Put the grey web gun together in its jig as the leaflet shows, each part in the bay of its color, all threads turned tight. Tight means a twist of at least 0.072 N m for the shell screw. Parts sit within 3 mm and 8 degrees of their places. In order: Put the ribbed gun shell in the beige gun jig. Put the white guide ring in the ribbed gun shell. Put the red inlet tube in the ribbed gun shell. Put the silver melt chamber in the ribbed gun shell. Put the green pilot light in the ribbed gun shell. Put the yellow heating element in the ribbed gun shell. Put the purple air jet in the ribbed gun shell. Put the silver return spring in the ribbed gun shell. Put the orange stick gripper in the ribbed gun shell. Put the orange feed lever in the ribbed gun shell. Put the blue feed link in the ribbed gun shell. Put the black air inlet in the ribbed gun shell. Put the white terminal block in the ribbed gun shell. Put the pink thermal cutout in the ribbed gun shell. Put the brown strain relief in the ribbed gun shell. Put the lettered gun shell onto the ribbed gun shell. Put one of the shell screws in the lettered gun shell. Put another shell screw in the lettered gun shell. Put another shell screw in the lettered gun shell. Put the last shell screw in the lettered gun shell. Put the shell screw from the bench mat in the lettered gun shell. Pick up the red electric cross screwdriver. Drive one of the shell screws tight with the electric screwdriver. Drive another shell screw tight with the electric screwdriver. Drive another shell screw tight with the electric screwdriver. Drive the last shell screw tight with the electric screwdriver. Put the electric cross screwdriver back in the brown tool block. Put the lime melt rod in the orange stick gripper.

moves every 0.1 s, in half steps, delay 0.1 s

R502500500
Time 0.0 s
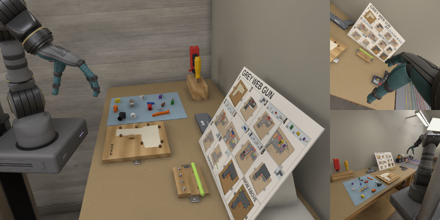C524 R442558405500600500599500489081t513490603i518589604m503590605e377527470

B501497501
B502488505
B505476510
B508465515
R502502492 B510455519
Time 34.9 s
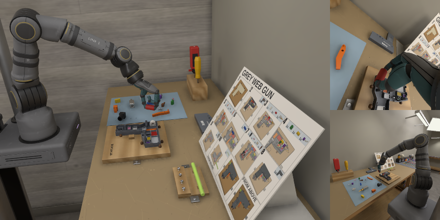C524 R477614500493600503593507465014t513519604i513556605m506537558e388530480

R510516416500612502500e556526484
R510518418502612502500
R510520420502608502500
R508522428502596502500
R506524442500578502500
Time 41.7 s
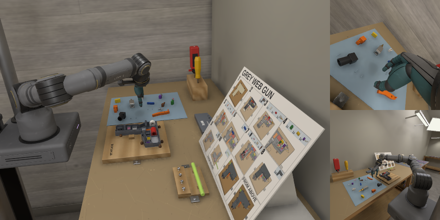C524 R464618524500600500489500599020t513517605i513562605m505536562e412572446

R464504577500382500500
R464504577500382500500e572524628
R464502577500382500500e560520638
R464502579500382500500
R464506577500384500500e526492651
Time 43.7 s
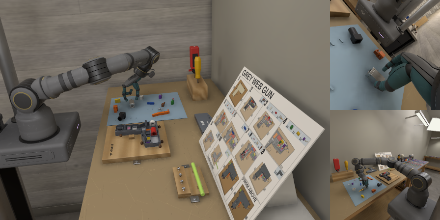C524 R450626555500600500402500482020t513517605i513562605m505536562e431575499

R498524502
R498524502
hold
hold
hold
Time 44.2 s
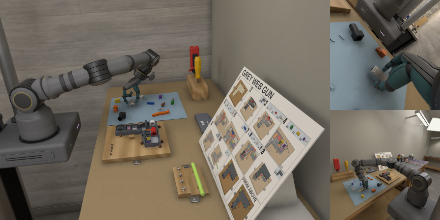C524 R450629556500600500402500482020t513517605i513562605m505536562e431576500

Rt500503500i500497500
Rt500506500i500495500
hold
Rt500505500i500495500
Rt500505500i500495500
Ri500495500
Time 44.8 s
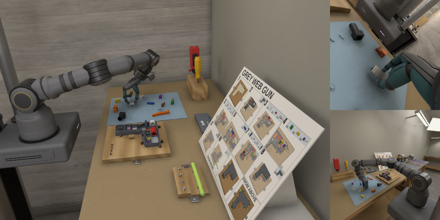C524 R450630556500600500402500482012t513522605i513557605m505536562e431576500

Rt500502499i500498499
Rt501506498i501493498m500500499
Rt501512496i502488496m500500497
Rt501514496i502487496
Rm500500497
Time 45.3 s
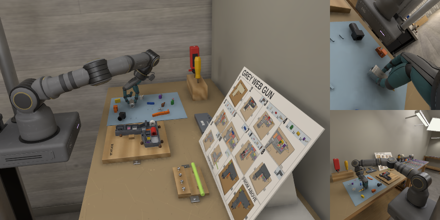C524 R450630556500600500402500482008t513525604i513554605m505536561e431576500

Rm500500497
hold
Rm500500497
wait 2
R500474498m500500498
R500448498500502500500
R502426492500508500500
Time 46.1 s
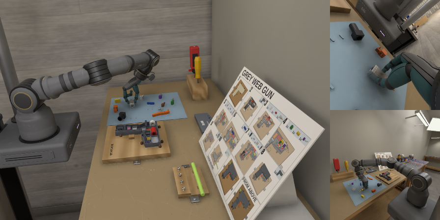C524 R450629556500600500402500482008t513525604i513554605m505537555e431576500

R505420480500518500500m500501498
R515434454500546502500
R526454425502574504500
R533470403502596506500e480472361
R537478391502606506500e464472349
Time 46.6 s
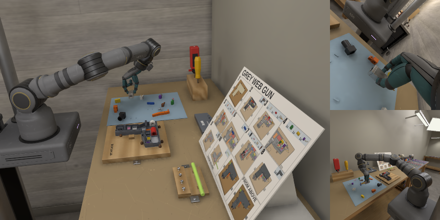C524 R452615550499600500400499504008t513525604i513554605m505538553e430568491

R537480387504610506500e446470351
R535482387504612504500e430466360
R535484387504612504500
R535486387504612504500
R537492387506610504500
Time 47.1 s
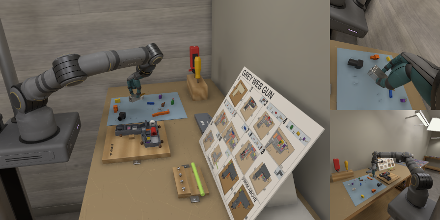C524 R459611527498600504433496574008t513525604i513554605m505538553e418562461

R537494387506610502500
R537498389506610500500
R535502389506612500500
R535506389506612498500
R535510389506612498500
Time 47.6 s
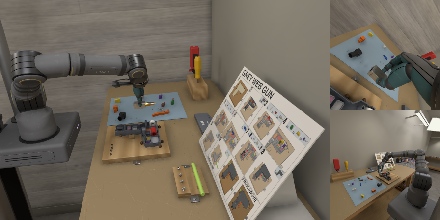C524 R467610504502600509507491599008t513525604i513554605m505538553e396553445

R535514389504612496500
R535516389504610496500
R537516391502610496500
R537516393502610494500
R533518403500600494500
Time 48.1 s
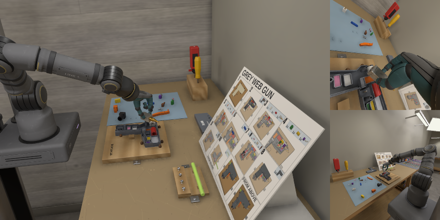C524 R474613481511599507577487563008t513525604i513554605m505538553e379543448

R528518417500586494500
R520524443498558496500
R513530468498532498500
R506524488
hold
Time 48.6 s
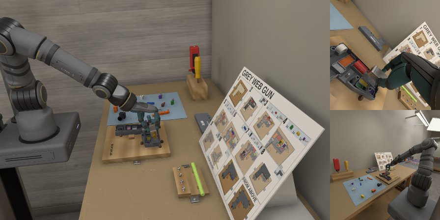C524 R480618465515599500598485513008t513525604i513554605m505538553e381534462

hold
hold
R502500502500500500500
hold
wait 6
R502506502502500498500
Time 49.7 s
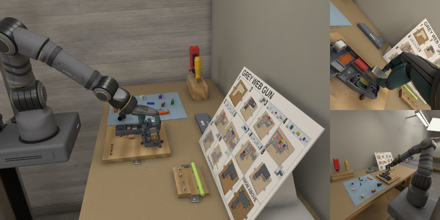C524 R480620465516599500598485511008t513525604i513554605m505538553e382534462

R500510504502498498500
R500514504502498498500t502513496
R500512502
hold
hold
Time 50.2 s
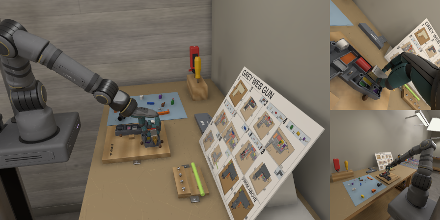C524 R480622465517599501598483512008t513525604i513554605m505538553e382536460

R498502498
R496500498
R496500498500500502500
R500500500500500506500
R506502502499500518500
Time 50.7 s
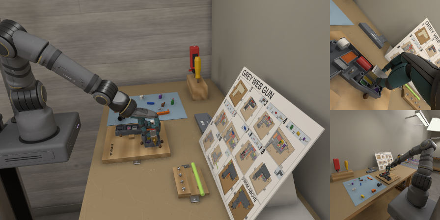C524 R479622465516599501598484512008t513525604i513555605m505538553e382536460

R510504502495500530500
R510504506487502526500
R506500508478502515500
hold
R502498504488500498500
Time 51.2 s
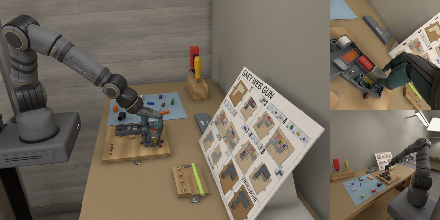C524 R480623466502600493599499512008t513525604i513555605m505538553e389533468

R502500502
R500500504498500500500
hold
R500500502504500502500
R500504498508500502500
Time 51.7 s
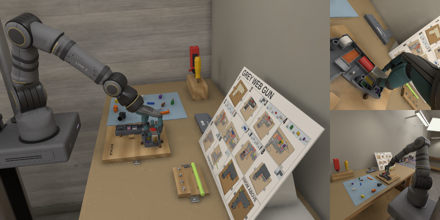C524 R480623466502599490599499512008t513525604i513555605m505538553e389532472

R502504496514500502500
R502504496514500502500
R502504496514500502500
R502502496510500502500
R502502496508500500500
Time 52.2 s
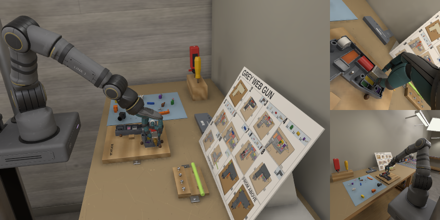C524 R481624466501600498599499512008t513525604i513555605m505538553e389534467

hold
hold
hold
hold
Rt501506498i501493498
Rt499500500i500499500
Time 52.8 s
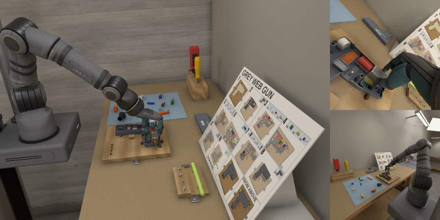C524 R481624466502600501599498512008t513525604i513555605m505538553e389535465

Rt500499500i500501500
Rt500499500i500502500
Rt500499500i500503500
Rt500498500i500504500
hold
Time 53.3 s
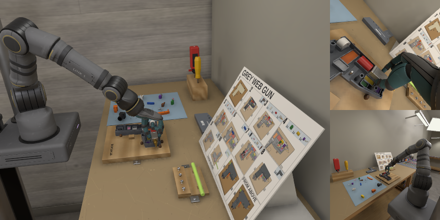C524 R481624466502600501599498511012t513522604i513557605m505538553e389535465

hold
R500488504t500498500m500499504
R502468512500504500500m500500505
R507458540500512502500m500500505
R516462582500524502500t500499500m500500505
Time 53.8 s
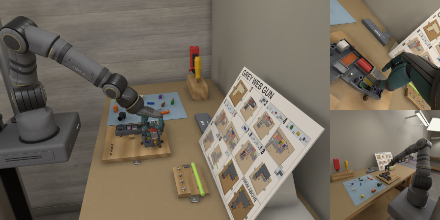C524 R481622467502600501599498510016t513520604i513559605m505537557e388534466

R521470617500534502500t500504500i499496500m500499505e511476602
R526472635500540500500e511484600
R526472639500544498500i500496500m500500502e514494586
R528476643500546498500t500503499i500497499e522502577
R530482649500548498500t500499500i500499500
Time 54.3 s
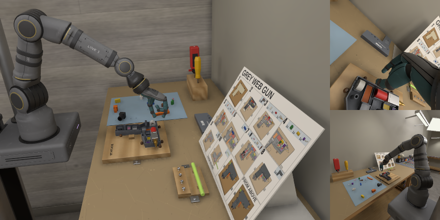C524 R485616491500600501599500485010t513523604i513556605m505536562e390530484

R530490653498548498500t500502500i500498500
R530498655498548498500t500507499i501493499m500500498
R528506655500548498500t501512497i502488497m500500497
R528514653500548500500t500498500i500502500m500500501
R528520653500546500500t500494501
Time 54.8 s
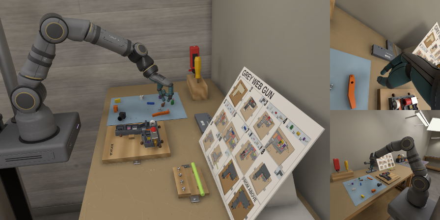C524 R492614522500600500588499453000t513531603i514547603m505536560e401535498

R526524647500546500500m500500502
R524530637500542500500i499503501
R519538614502536500500
R512548574
R505548536502512498500
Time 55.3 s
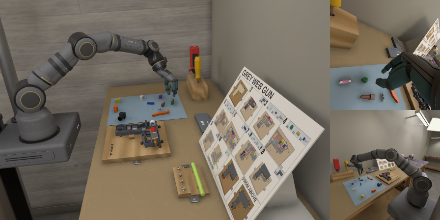C524 R497621551499600499570500428009t513524604i513555605m505536562e416556518

R502532512
hold
R502504500500500500500
hold
hold
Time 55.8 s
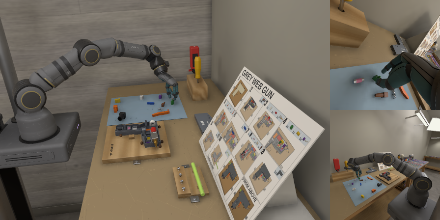C524 R497626554500600500567500426009t513524604i513555605m505536562e418563523

R500498498
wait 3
R500498496
hold
hold
R500498498
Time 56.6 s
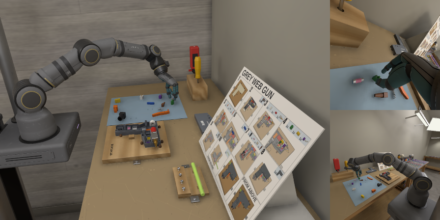C524 R497626554500600500567500426009t513524604i513555605m505536562e418563523

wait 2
R498516498500502500500
R498530498500506500500
R498530500
R500518500
hold
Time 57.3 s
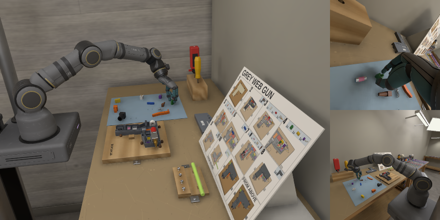C524 R497630554500600499566500425009t513524604i513555605m505536562e418565524

hold
hold
Rt500504500i501495500
hold
Rt500504500i501495500
Rt499504500i500495500
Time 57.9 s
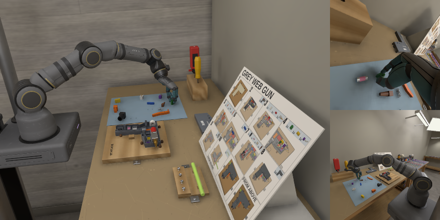C524 R497631554500600500565500424005t513526604i513552606m505536562e419565524

Rt500503500i500495500
Rt500503500i500495500
Rt501500500i500497499
Rt501503499i501495498m500500499
Rt500504499i501496498m500500497
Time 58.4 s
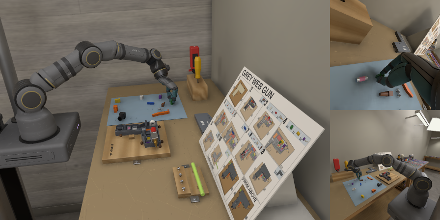C524 R497631554500600500565500424000t513529605i513547606m505536562e419565524

Rt500506499i501496499
Rm500500497
Rm500500498
Rt500504499m500500498
hold
R500494498
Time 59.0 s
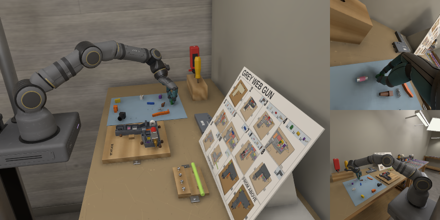C524 R497631554500600500565500424000t513530605i514547606m506537558e419565524

R500472498
R500448496
R498428488502498500500
R493422472504492500500
R484432436508480502500e470404429
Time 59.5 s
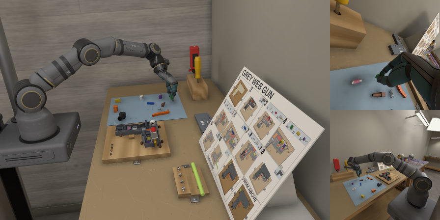C524 R497622553500600500566500425000t513530605i514547606m506536557e418562523

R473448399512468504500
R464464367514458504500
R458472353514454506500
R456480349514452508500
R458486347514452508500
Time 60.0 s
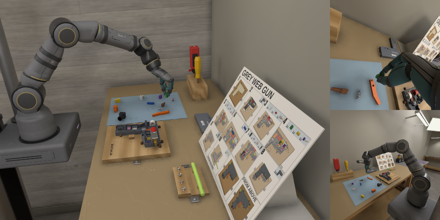C524 R491613531497600508583507444000t513530605i514547606m506536557e407540504

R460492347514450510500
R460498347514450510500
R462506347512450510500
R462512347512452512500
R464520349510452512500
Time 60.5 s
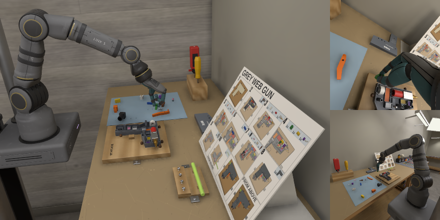C524 R482612500486598516596518478000t513530605i514547606m506536557e392531488

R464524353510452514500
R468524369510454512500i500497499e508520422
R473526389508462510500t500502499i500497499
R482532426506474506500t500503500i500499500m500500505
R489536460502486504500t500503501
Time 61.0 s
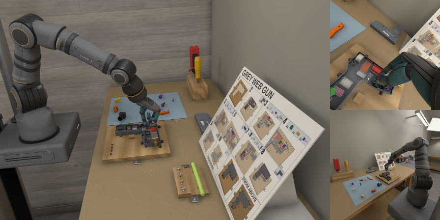C524 R475616474474595516596526507000t513533604i514543605m506536557e392533473

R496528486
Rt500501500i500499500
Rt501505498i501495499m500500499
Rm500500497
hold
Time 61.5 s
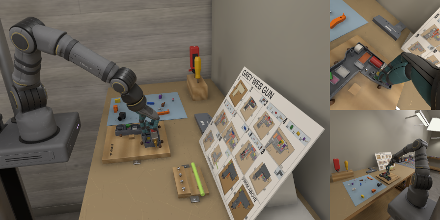C524 R473621469471594515595527513000t513534605i514544606m506536562e393535469

Ri500495498m500500497
R500498502500498500500
R488490512500480492500m500500498
R475480527502458484500
R457476545505430474500i501496499
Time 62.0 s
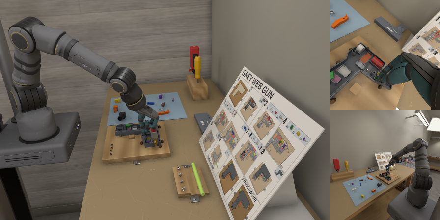C524 R472621470472595514595525519000t513534604i514543605m506537558e393535469

R444480560511410468500
R438492566517398464500t500501499i500499499m500500501
R436502566523394463500t500494500i499507500m500500503
R444508560525404469500t500489500i499513500m500500505
R453510549525420477500t500490500i499515500
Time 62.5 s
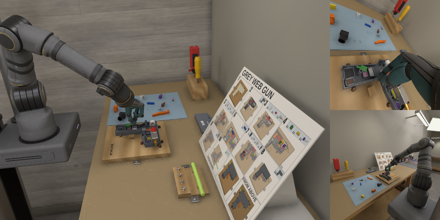C524 R461619482488599510566501575000t513531604i514544606m506536559e385533466

R471508531518448488500i499510499
hold
hold
hold
hold
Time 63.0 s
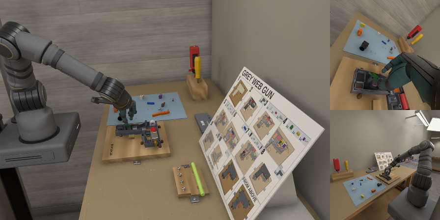C524 R456620488492598516541489590012t513522604i513557605m506537562e385537459

R500500500500500500500
hold
R500504502
R500514502
R500522504
R498526504
R498524504
hold
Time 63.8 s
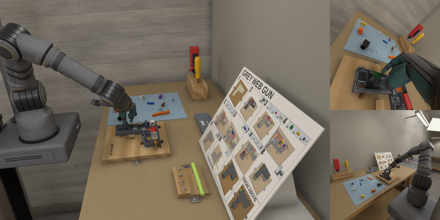C524 R456623488492598516541488590012t513522604i513557605m506537562e386538457

hold
Rt500502500i500498500
Rt500504500i500495500
hold
Rt500504500i500495500
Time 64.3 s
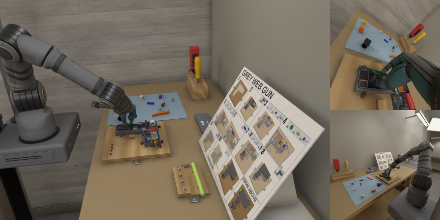C524 R456624488492598516541489591009t513524604i513554606m506536562e386539457

Rt500504500i501494500
Rt500504500i501494500
Rt500504500i501492499
Rt500501499i501494498
Rt501504498i502491497m500500498
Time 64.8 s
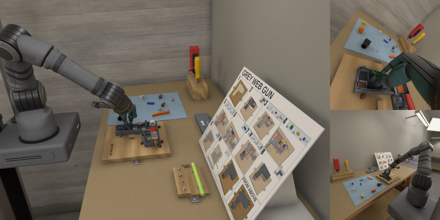C524 R456624489492598516541488590003t513528605i513551607m506536562e386539457

Rt501505498m500500497
Rt501506499i501492498
Rm500500497
Rm500500497
hold
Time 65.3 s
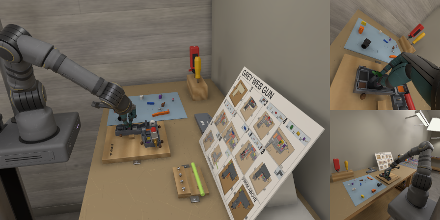C524 R456624489492598516541488590003t513528604i513550606m506537559e386539457

hold
R500492500
R500480500m500500499
R500468500
R500466500i501494498e486490508
